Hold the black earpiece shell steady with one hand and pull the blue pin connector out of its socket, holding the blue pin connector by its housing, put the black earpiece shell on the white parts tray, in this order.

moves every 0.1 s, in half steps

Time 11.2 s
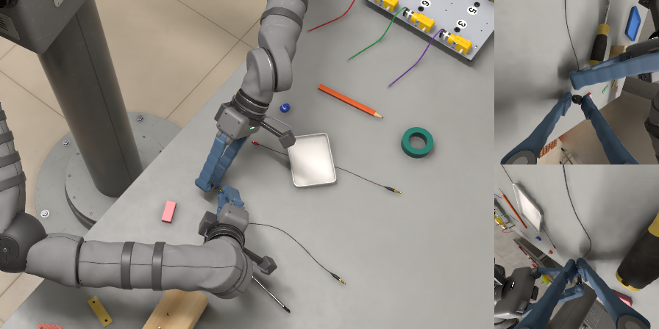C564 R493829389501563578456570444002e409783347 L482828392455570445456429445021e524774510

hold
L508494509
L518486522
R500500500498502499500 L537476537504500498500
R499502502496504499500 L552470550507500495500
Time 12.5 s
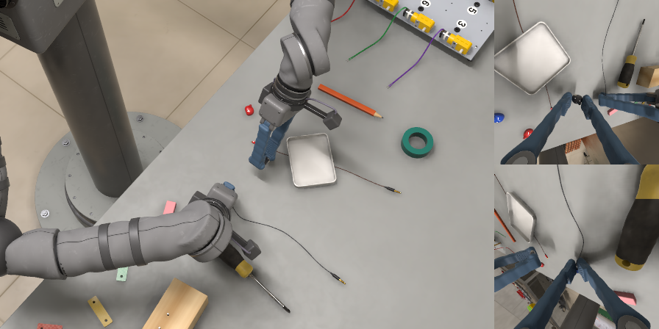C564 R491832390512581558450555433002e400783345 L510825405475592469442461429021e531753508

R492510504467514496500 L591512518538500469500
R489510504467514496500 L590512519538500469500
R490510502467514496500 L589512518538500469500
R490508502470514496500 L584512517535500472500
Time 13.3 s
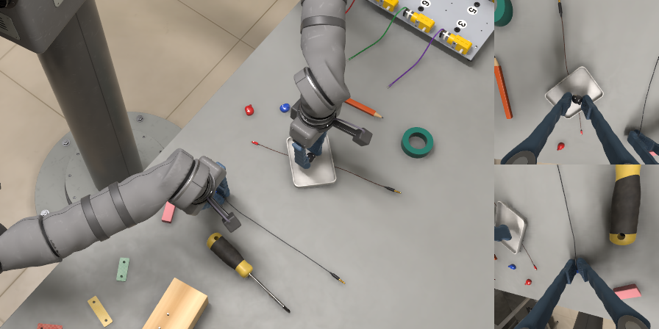C564 R489835391521593529442536427002e396782344 L532830409499600500437499422021e527740489

L506532502
L502526501
R500502500498500499500
hold
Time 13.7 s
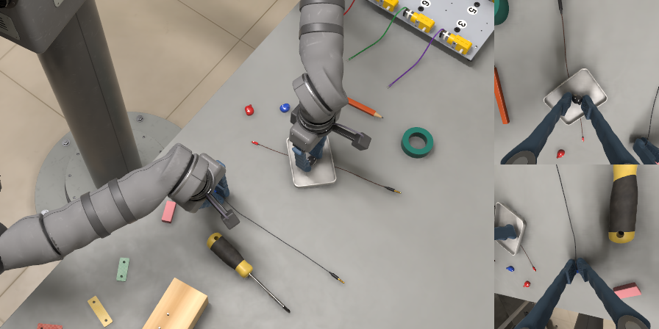C564 R488835391522594527441534427002e397782344 L533834409500600500437501422021e527743488

hold
hold
hold
R500500500500500500510 L500500500500500500512
R500500500500500500507
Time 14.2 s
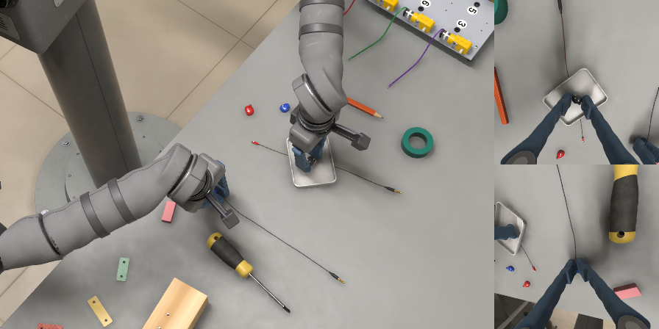C564 R489835391522594527442534427002e397782344 L532834409500600500437500422021e527743488

hold
hold
hold
hold
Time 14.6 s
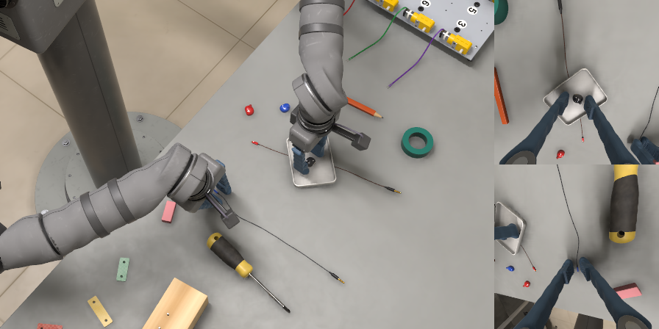C564 R489835391522594527442535427013e397782344 L532834409500600500437500422033e527743488

R500488500 L500496500
R500468500 L500484500
R500436500 L500462500
R500404500 L500434500
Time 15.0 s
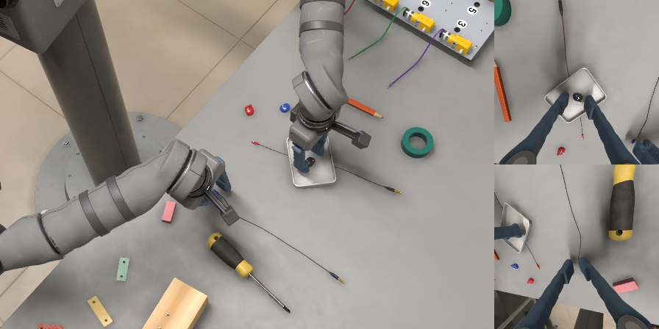C564 R489829391522594527442535427013e397780343 L532831409500600500437500422033e527742489

R495396496e519450474 L501412498e508452512
R490408490 L500398500
R484436482 L500404500
R482464478 L500422500
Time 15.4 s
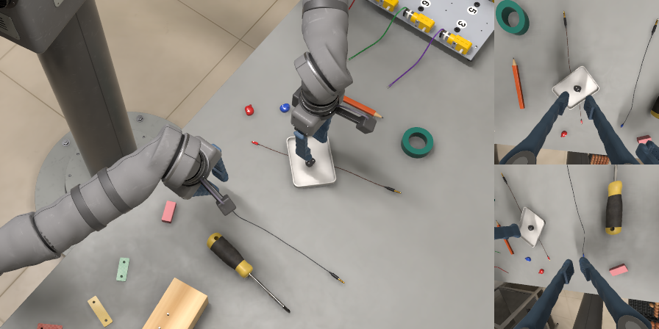C564 R487816389522594526441534427013e398773339 L532817409501600500437500422033e528734490

R482484481 L500448500
hold
L500488500
hold
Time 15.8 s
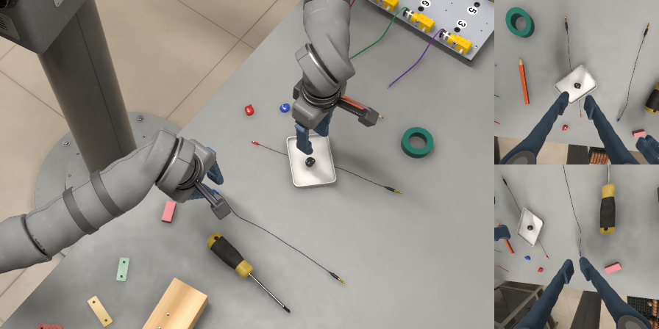C564 R485815387522594527442534427013e396771337 L532812409500600500437500422033e528730491

L500498500
hold
hold
hold
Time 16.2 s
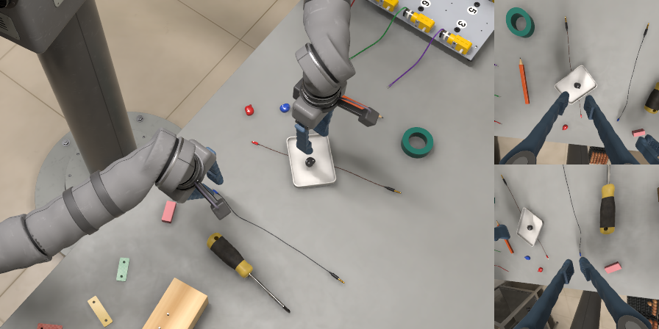C564 R485815387522594527442534427013e396771337 L532812409500600500437500422033e528729491

hold
hold
hold
hold
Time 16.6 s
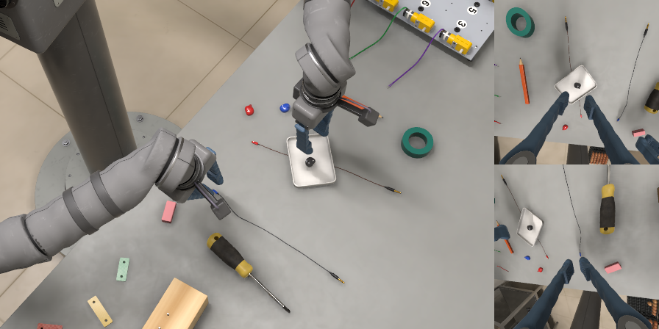C564 R485815387522594527442534427013e396771337 L532812409500600500437500422033e528729491

hold
hold
hold
hold
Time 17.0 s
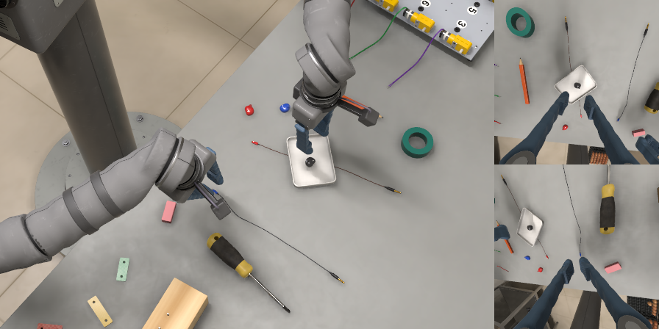C564 R485815387522594527442534427013e396771337 L532812409500600500437500422033e528729491

hold
hold
hold
hold
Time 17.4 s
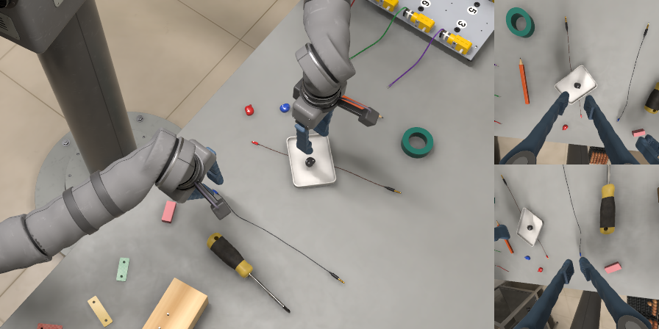C564 R485815387522594527442534427013e396771337 L532812409500600500437500422033e528729491

hold
hold
hold
hold
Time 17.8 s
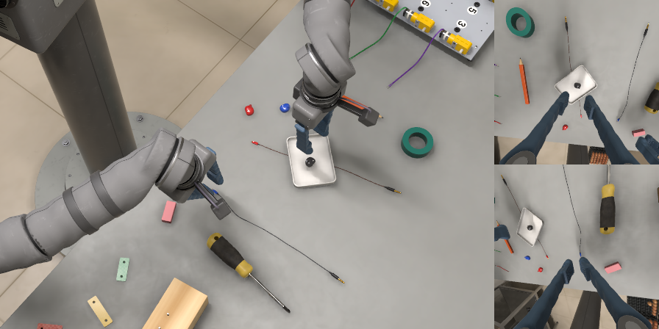C564 R485815387522594527442534427013e396771337 L532812409500600500437500422033e528729491

hold
hold
hold
hold
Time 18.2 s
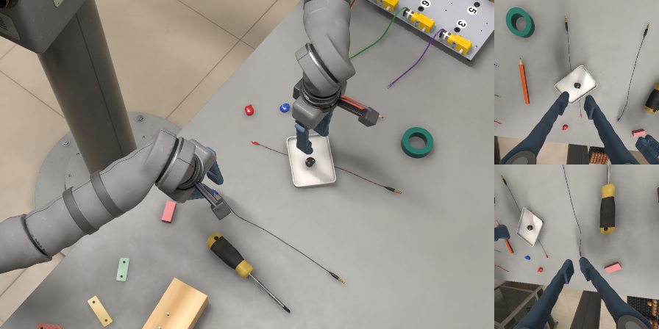C564 R485815387522594527442534427013e396771337 L532812409500600500437500422033e528729491

hold
hold
hold
hold
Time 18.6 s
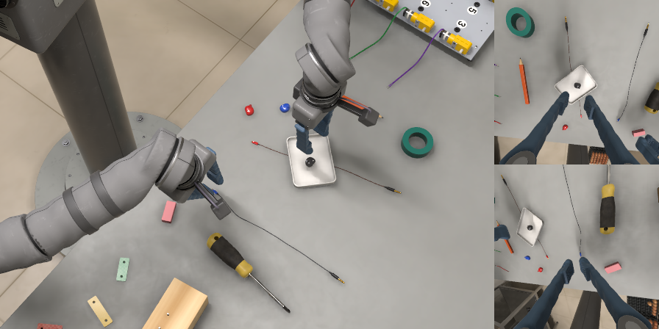C564 R485815387522594527442534427013e396771337 L532812409500600500437500422033e528729491

hold
hold
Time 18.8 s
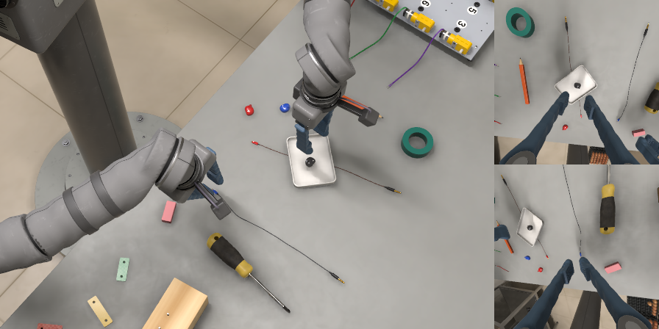C564 R485815387522594527442534427013e396771337 L532812409500600500437500422033e528729491

hold
hold
hold
hold
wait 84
done
